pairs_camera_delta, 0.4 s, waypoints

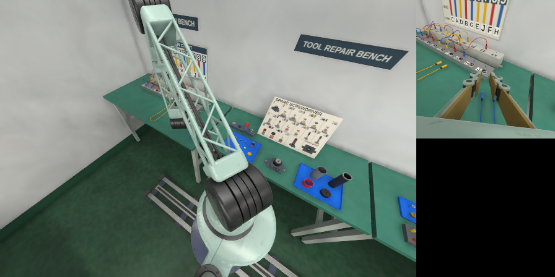R -128 -229 1108, 11 -39 91, 99 7 -9, 26. Base. Camera 1648, 0 -63 -78

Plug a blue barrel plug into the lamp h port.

position x=+2 y=+67 z=+81 rotation rx=-0.3 ry=-2.7 rz=-1.3 | base forward=+0 left=+0 turn_left=+0.0
